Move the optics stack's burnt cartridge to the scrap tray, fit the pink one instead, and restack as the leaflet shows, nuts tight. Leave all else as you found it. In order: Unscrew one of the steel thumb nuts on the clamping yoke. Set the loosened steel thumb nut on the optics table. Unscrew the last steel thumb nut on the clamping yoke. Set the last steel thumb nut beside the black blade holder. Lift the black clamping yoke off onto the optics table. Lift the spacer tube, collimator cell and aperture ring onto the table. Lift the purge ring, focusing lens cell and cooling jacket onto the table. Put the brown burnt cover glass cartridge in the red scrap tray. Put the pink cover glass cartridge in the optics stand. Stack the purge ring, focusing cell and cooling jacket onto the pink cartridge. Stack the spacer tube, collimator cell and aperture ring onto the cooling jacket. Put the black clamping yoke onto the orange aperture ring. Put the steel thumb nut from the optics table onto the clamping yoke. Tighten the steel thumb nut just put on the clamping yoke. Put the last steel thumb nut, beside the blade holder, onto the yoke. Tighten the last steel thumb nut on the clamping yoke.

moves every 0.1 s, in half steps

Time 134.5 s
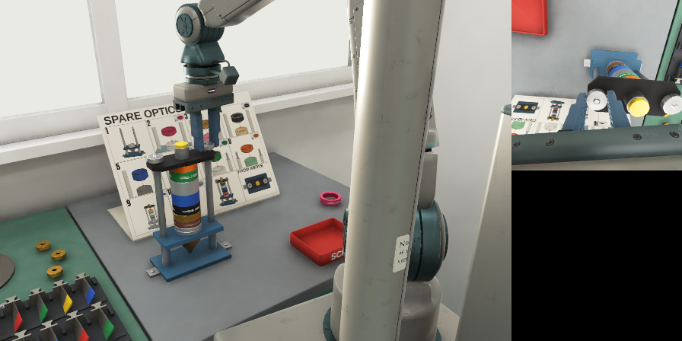C523 R476577460500600500428501430039e540488408

hold
hold
R500498500498506501500
R500500500498532501500
R500500500500562500500
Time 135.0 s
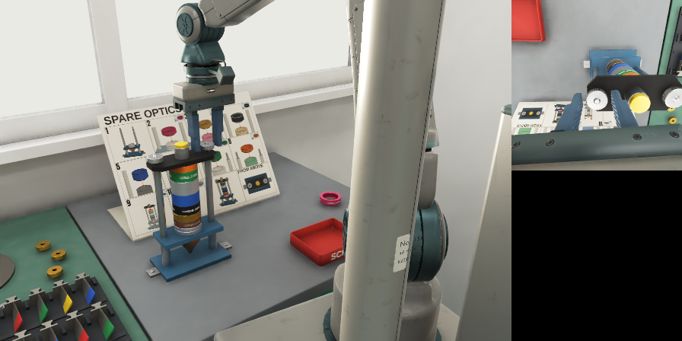C523 R476577461500600499418500442039e540488408

R500500500500590500500
R500500500500610500500
R500500500499620498500
R500500500499622498500
R500500500500622500500
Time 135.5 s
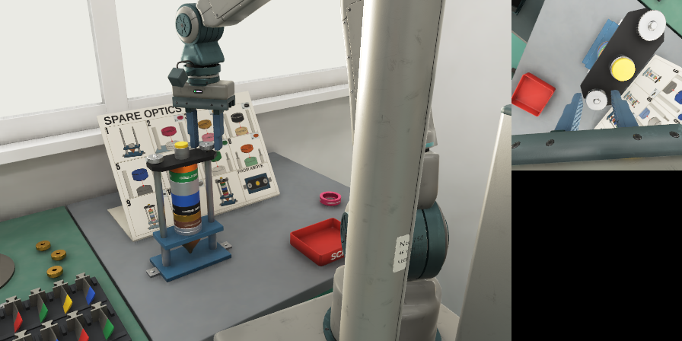C523 R476577460500600500408500540039e537487405

R502500499500622500500
R502500499499622498500
R500500500499620498500
R498500501500620500500
R500500500500622500500
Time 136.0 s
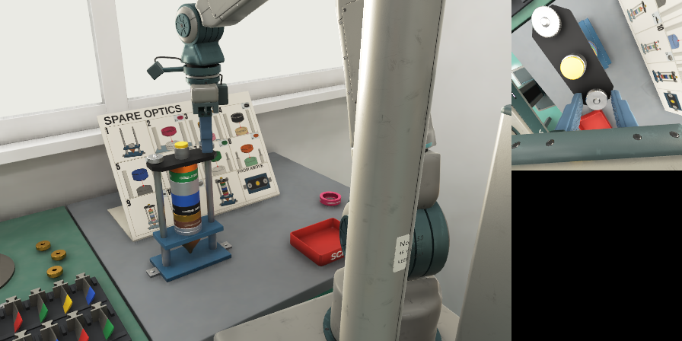C523 R476577460500600500495500600039e535487403

R502500499500622500500
R500500500500622500500
R500500500498622501500
R500500500498622501500
R500500500499620498500
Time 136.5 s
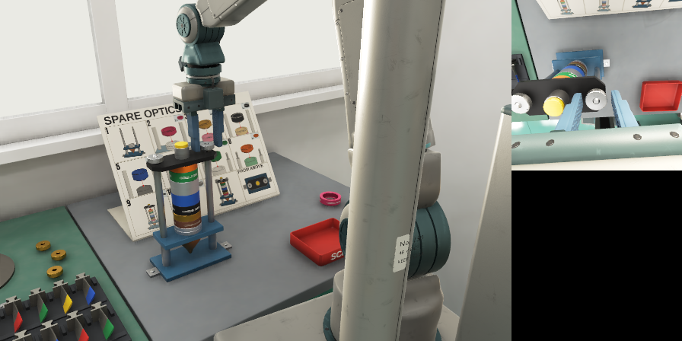C523 R476577460500600500588500548039e533487401

R500500500499620498500
R500500500500622500500
R501498502500622500500
R500498500500622500500
R500500500500618500500
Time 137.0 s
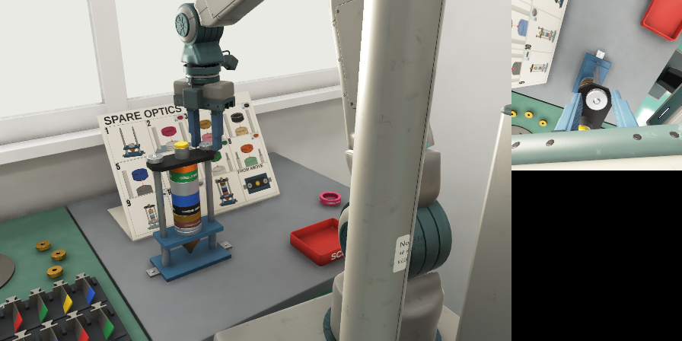C523 R476576461500600500582500443039e531486400

R500500500500602500500
R502500499500580500461
R500500500500546500500
R500500500500518500500
hold
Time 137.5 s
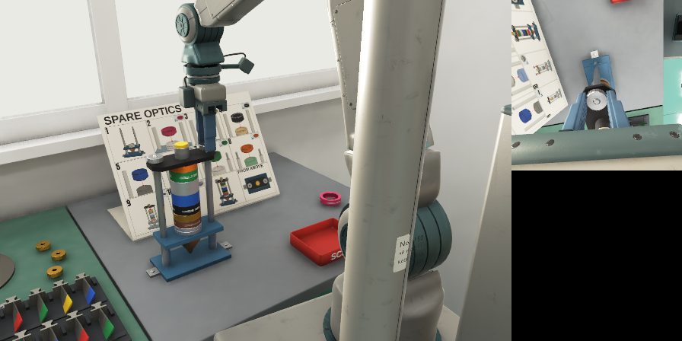C523 R476577461500600500546500411027e531486399

R500500500500494500500
R500500500500468500500
R500500500500438500500
R500500500500408500500e509500508
R500500500500390500500
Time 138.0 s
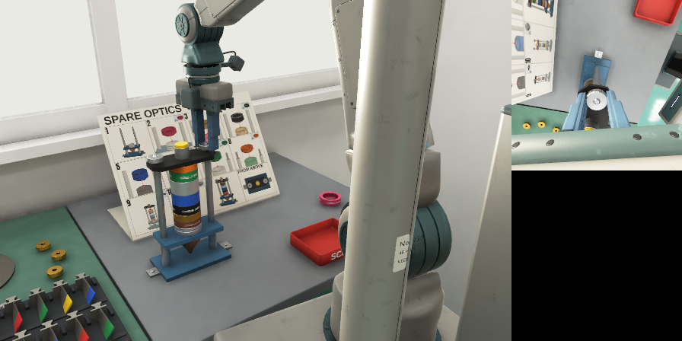C523 R476577461500600500584500445027e531486400

R500500500500380500500
R500500500500378500500
R500500500501378502500
R502500499501378502500
R502500499500378500500
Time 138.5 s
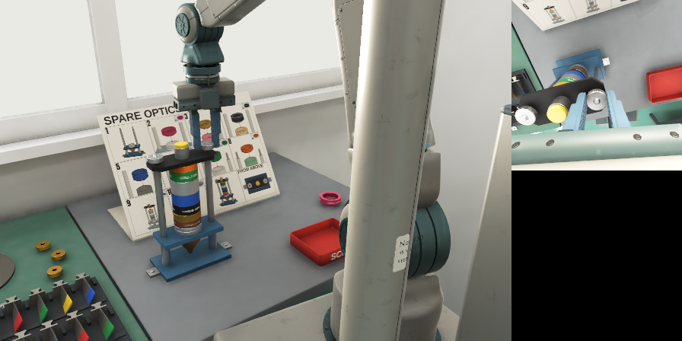C523 R476576461500600500586500551027e533487401

R502500499500380500500
R502500499500380500500
R502500499500378500500
R502500499500378500500
R502500499500378500500
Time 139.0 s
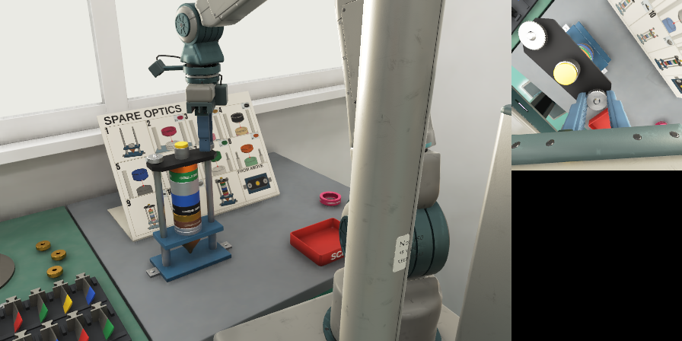C523 R476576460500600500493500600027e534487402

R502500499500378500500
R502500499500378500500
R502500499500378500500e512502511
R502500499501378502500
R500500500501378502500
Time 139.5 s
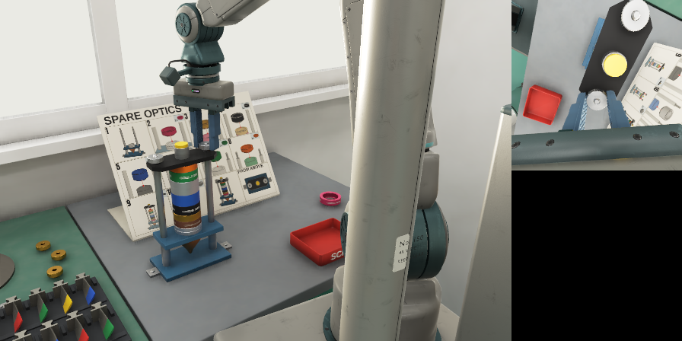C523 R476576460500600500407500538027e537487404

R500500500501378502500
R500500500501378502500
R500500500501382502500
R500500500501398502500
R500500500501420502500
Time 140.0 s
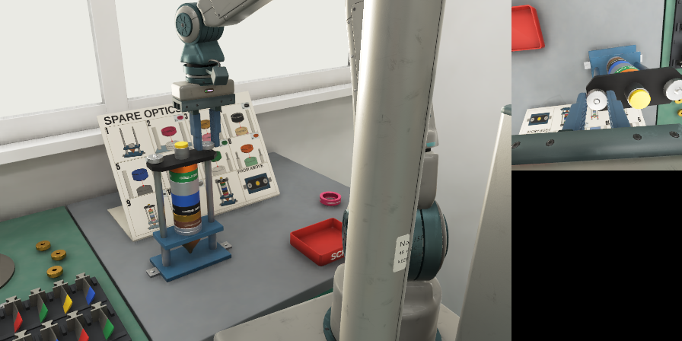C523 R476576460501600500419500441027e539488407

R500500500501454502500
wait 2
R500500500500500500500
hold
R500500500498500501512
hold
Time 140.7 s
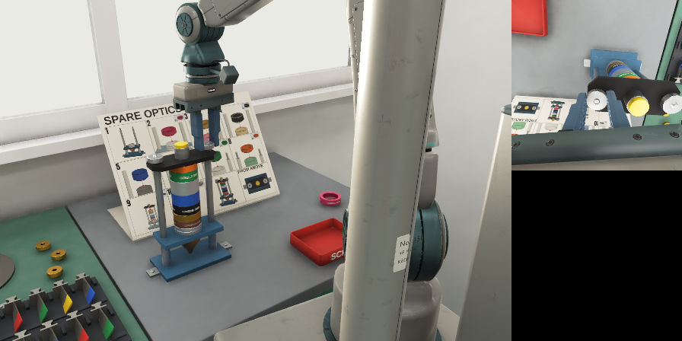C523 R476576460500600500428500431029e540488407

hold
hold
R500500500500504500500
R500500500500530500500
R500500500500562500500
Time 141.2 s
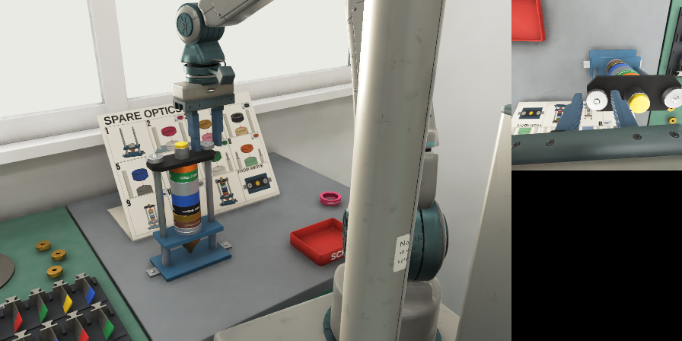C523 R476576460500600500418500442039e539488407

R500498500500590500500
R500500500500610500500
R500500500499620498500
R500500500499622498500
R500500500500622500500
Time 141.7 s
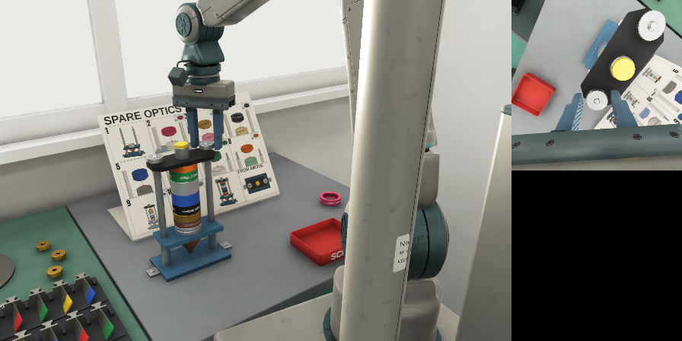C523 R476576460500600500408500540039e537487405

R500500500500622500500
R500500500499622498500
R500500500499620498500
R500500500500620500500
R502500499500622500500
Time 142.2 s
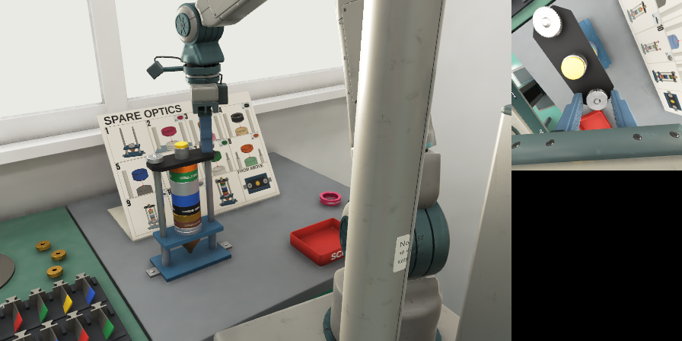C523 R476576460500600500495500600039e534487402

R502500501500622500500
R500500500498622501500
R500500500498622501500
R500500500499622498500
R500500500499622498500
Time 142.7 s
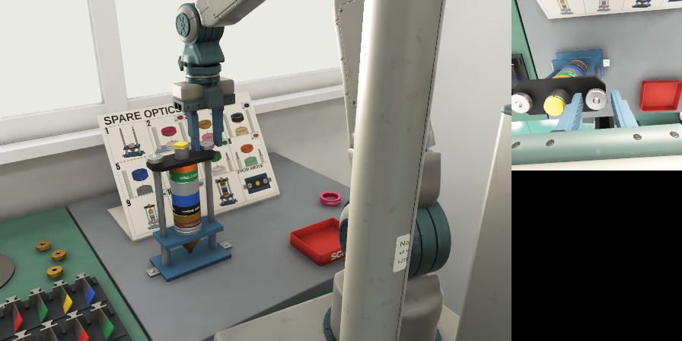C523 R476576460500600500588500548039e533487401

R500500500500620500500
R501498502500620500500
R500498500500622500500
R500500500500622500500
R500500500500618500500
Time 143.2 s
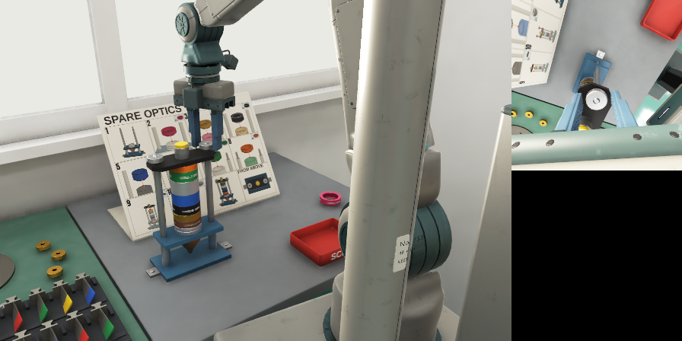C523 R476576460500600500582500443039e531486400

R500500500500602500500
R500500500500580500461
R500500500500546500500
R500500500500518500500
hold
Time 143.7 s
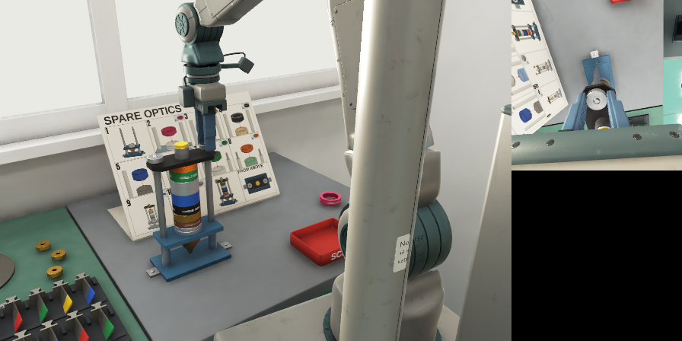C523 R476576460500600500546500411027e531486399

R500500500500494500500
R500500500500468500500e506500506
R500500500500438500500
R500500500500408500500
R500500500500390500500
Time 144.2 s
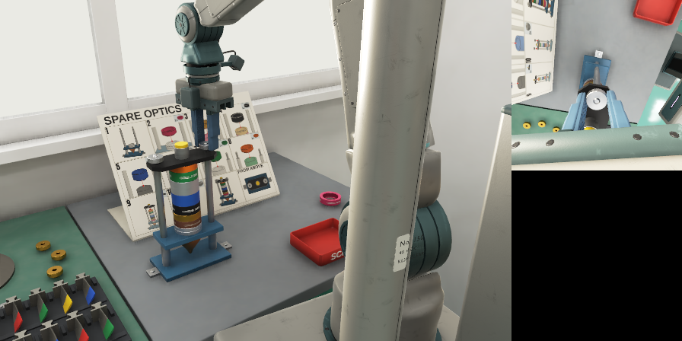C523 R476576460500600500584500445027e532486400

R500500500500382500500
R500500500500378500500
R502500499500378500500
R502500499500378500500
R502500499500378500500
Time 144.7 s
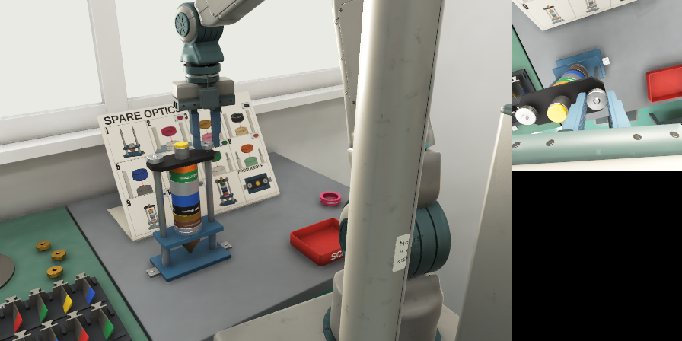C523 R476576461500600500586500551027e533486401

R502500499500378500500
R502500499500378500500
R502500499500378500500
R502500499500378500500
R502500499500378500500
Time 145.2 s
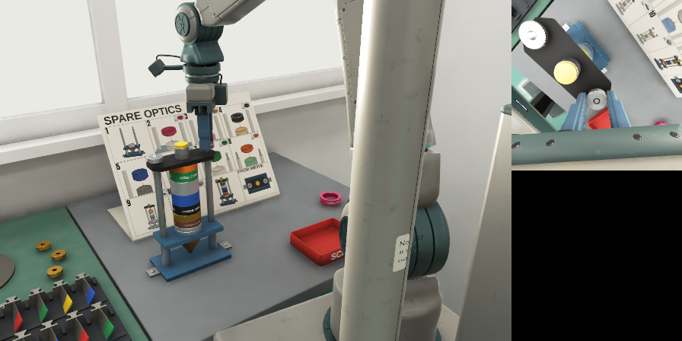C523 R476576460500600500493500600027e534487402

R502500499500378500500
R502500499498378501500e512502511
R502500499498380501500
R500500500501380502500
R500500500500378500500
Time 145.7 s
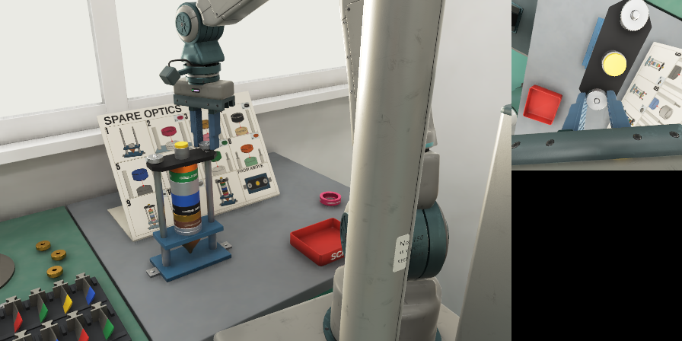C523 R476576460500600500408500538027e536487404

R500500500500378500500
R500500500501378502500
R500500500501382502500
R500500500501396502500
R500500500501418502500
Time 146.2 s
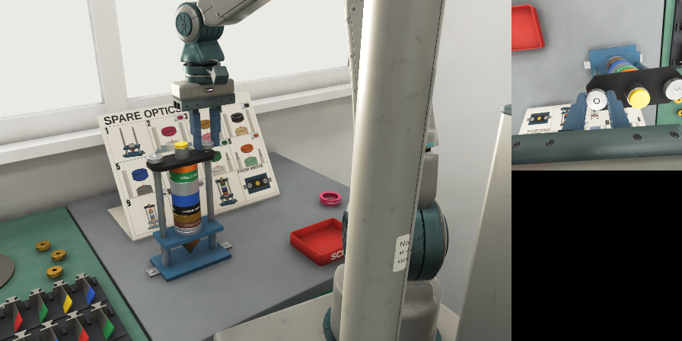C523 R476576460500600500419500441027e539487406

R500500500500454500500
R500500500500484500500
hold
hold
R500500500500500500512
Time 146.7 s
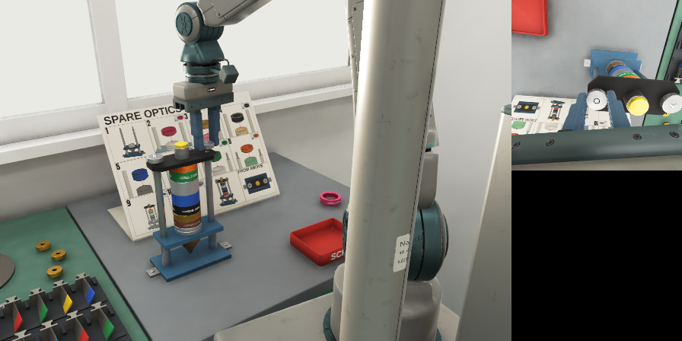C523 R476576460500600500428500431030e539488407

hold
hold
hold
R500500500500506500500
R500500500500530500500
R500500500500560500500
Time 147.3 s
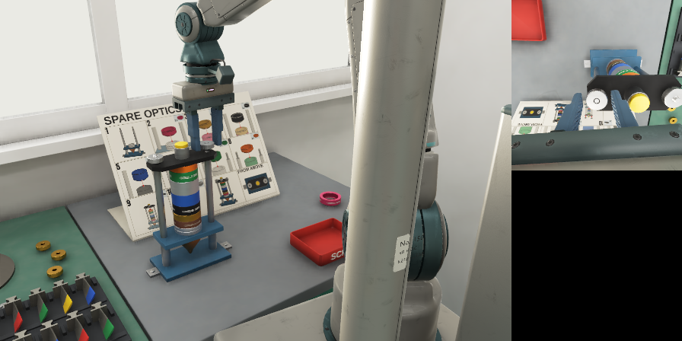C523 R476576460501600500419501442039e539488407

R500498500500592500500
R500500500498612501500
R500500500500620500500
R501500502500620500500
R500498500500622500500
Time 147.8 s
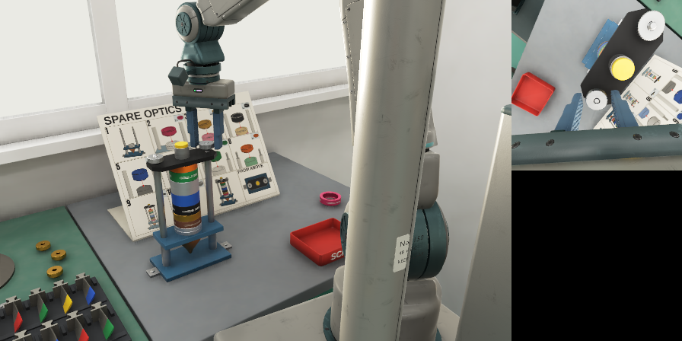C523 R476576461500600500408500540039e536487404

R500500500500622500500
R500500500499622498500
R500500500498622499500
R500500500500620500500
R500500500500620500500
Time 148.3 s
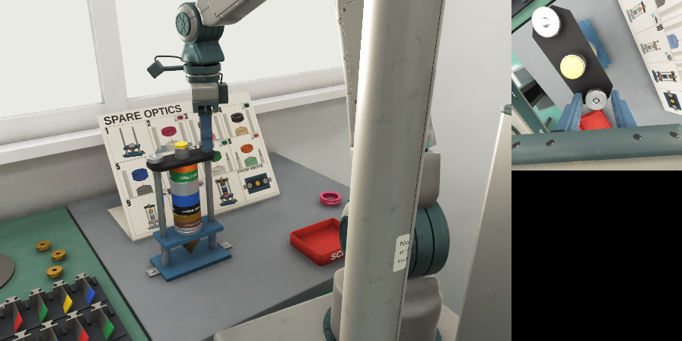C523 R476576461500600500495500600039e534487402

R502500499500622500500
R500500500500622500500
R500500500500622500500
R500500500498622499500
R502500499498622499500
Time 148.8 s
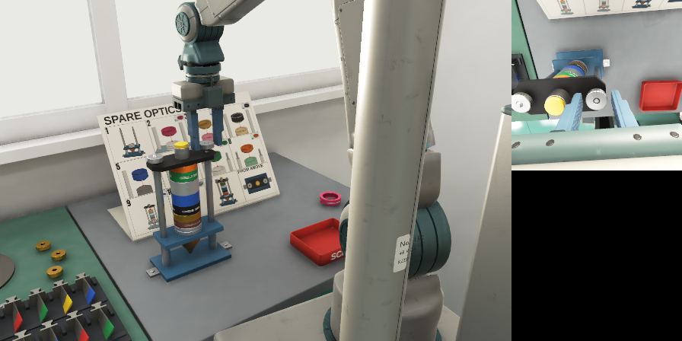C523 R476576461500600500588500548039e533486401

R500500500500620500500
R500500500500620500500
R500500500500622500500
R500500500500622500500
R500500500500618500500e502500501
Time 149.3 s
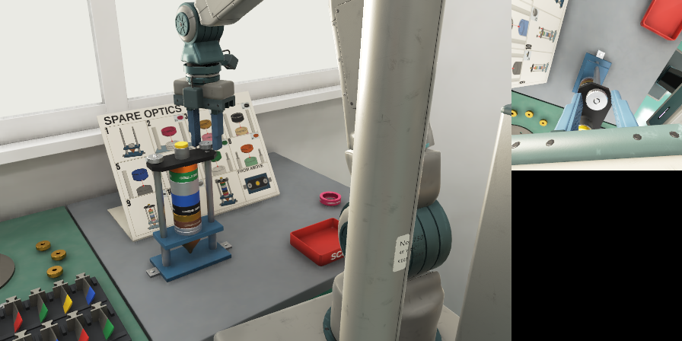C523 R476576460500600500582500443039e531486399

R500500500500602500500
R502500501500582500461
R500500500500546500500
R500500500500516500500
hold
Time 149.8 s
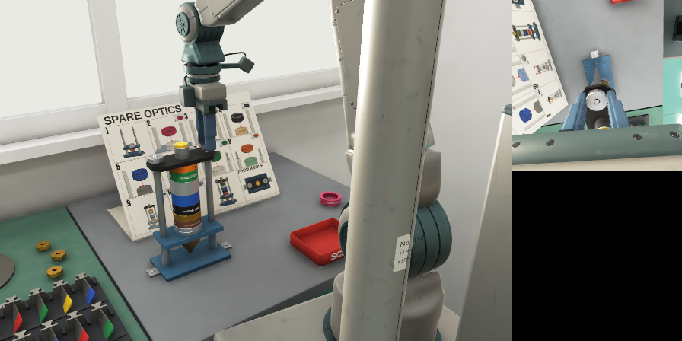C523 R476576461500600500546500411027e531486400

R500500500500496500500
R500498500500470500500
R500498500500438500500
R500498500500408500500
R500498500500388500500
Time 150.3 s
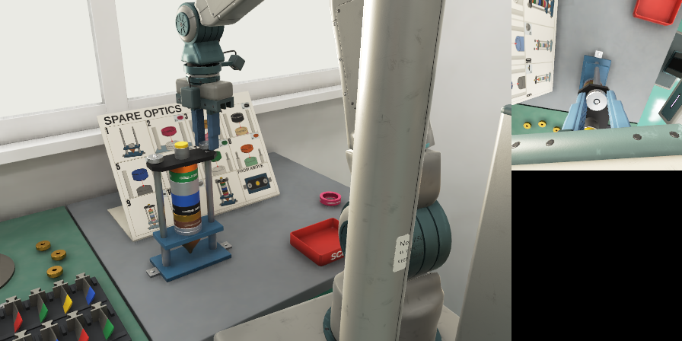C523 R476576461500600500584500445027e532486400

R499498498500380500500
R499498498500380500500
R499498498500378500500
R501498498500378500500
R502498499501378502500
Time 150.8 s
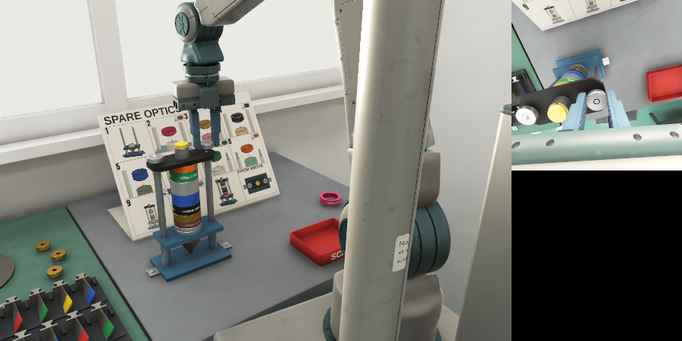C523 R476576461500600500586500550027e533487401

R502498499501378502500
R502498499500378500500
R502498499500378500500
R502498499500378500500
R502498499500378500500
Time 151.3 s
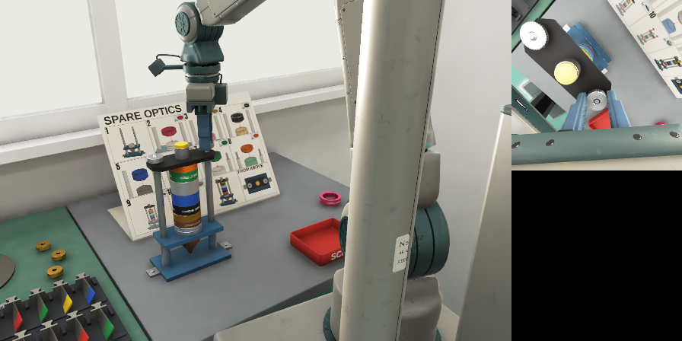C523 R476576460500600500493500600027e534487402

R502498499500380500500
R502498499500380500500
R502498501500378500500e512500511
R502498501501378502500
R501496502501378502500
